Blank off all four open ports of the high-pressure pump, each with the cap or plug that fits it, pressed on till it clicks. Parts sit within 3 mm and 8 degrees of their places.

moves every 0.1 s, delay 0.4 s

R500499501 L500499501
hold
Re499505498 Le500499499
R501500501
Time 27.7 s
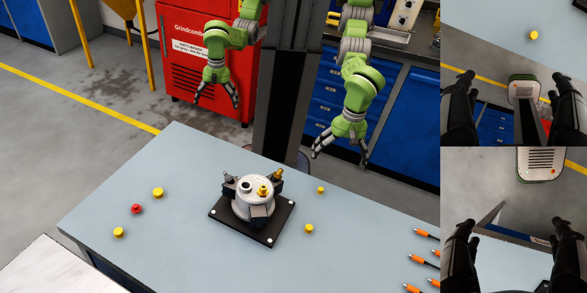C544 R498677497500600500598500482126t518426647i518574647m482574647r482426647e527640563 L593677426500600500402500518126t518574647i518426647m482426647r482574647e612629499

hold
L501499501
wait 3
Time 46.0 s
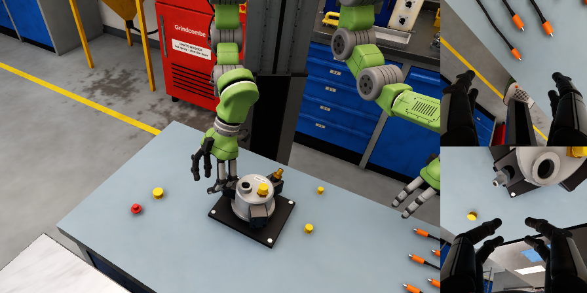C544 R491659384475594478564499423038t518473647i518527646m482527646r482473646e507636466 L637676381500600500405500468126t518574647i518426647m482426647r482574647e618630455

R443521505499495501500e480503503
R447522504499495501500
R456521503499496501500
R465518503
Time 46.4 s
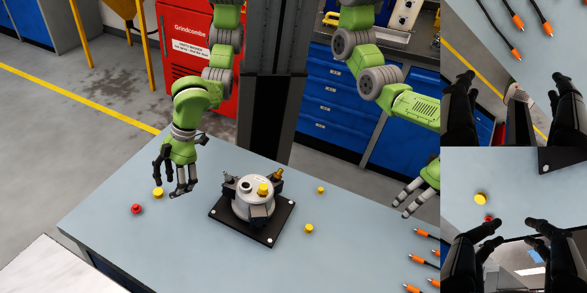C544 R466666386476594476570500429038t518473647i518527646m482527646r482473646e498640468 L637676381500600500405500468126t518574647i518426647m482426647r482574647e618630455

R477513503500499500500
R488509502
R496504501
R499501501
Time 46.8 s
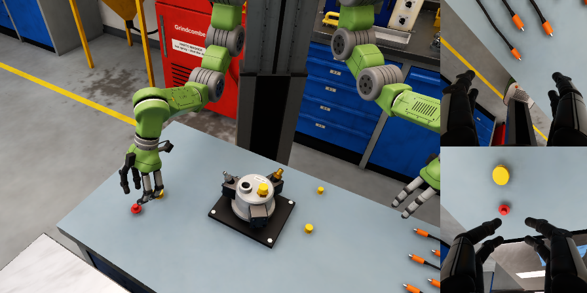C544 R445675387478594474575500434038t518473647i518527646m482527646r482473646e490642469 L637676381500600500405500468126t518574647i518426647m482426647r482574647e618630455

hold
hold
hold
hold
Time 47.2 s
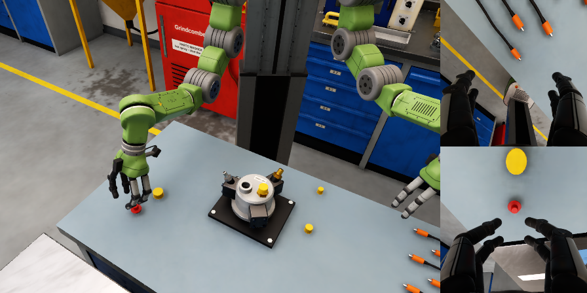C544 R438680388478594474576500435038t518473647i518527646m482527646r482473646e487642469 L637676381500600500405500468126t518574647i518426647m482426647r482574647e618630455

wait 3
R501499501
hold
R501499501
hold
hold
R501507500
R501514499t500503500i500498500m500498500r500502500
R501519498t500502500
R500520499t500505499i500492499m500493499r500508499
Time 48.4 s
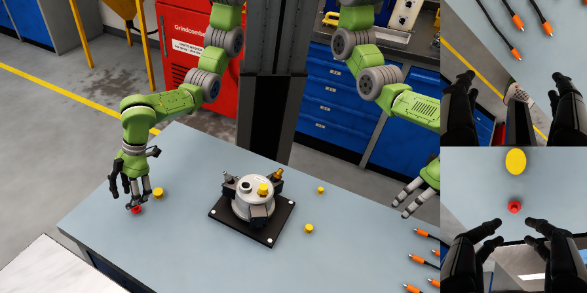C544 R438680388478594474575500434038t518473647i518527646m482527646r482473646e487642469 L637676381500600500405500468126t518574647i518426647m482426647r482574647e618630455

R500517500t500502500i500497500m500497500r500503500
R500512501t500504499i500495499m500495499r500505499
R501507501t500500501i500501501m500501501r500499501
hold
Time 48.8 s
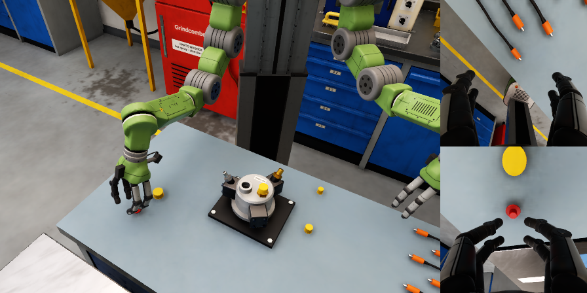C544 R438686387478594474575500434034t518475647i518526646m482525646r482475646e488643469 L637676381500600500405500468126t518574647i518426647m482426647r482574647e618630455

R501500501
Rr500499500
hold
hold
